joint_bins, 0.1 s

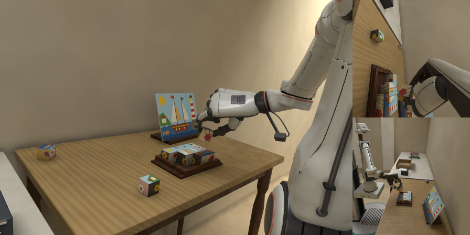R joints 60 -17 137 -83 -78 44, 453 -224 145, 65 -27 -71, 60 75 27, 19, tips 21 39 176, 22 95 177, 9 64 88, -15 61 80, -31 59 72. Torso joints 335. Base. Camera -23 416 349, 69 -70 -21, -69 -71 11

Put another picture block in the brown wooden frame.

126 129 126 123 123 123 7 128 128 128 128 128 128 128 128 128 128 128 128 128 128 128 128 128 128 128
